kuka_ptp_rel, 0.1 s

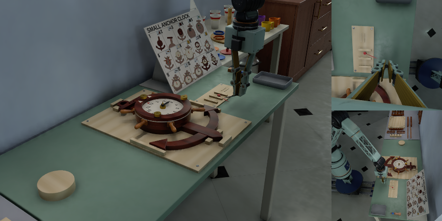R joints 24 39 104 0 36 -108, 731 -306 68, 1 0 -100, -100 9 -1, 11. Torso joints 38. Base. Camera 175 898 657, 53 -71 -46, -80 -60 -1

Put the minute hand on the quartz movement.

PTP_REL {A1 -1.67, A2 -0.62, A3 -0.83, A4 -0.25, A5 1.38, A6 7.28}
GRIP(0.1)
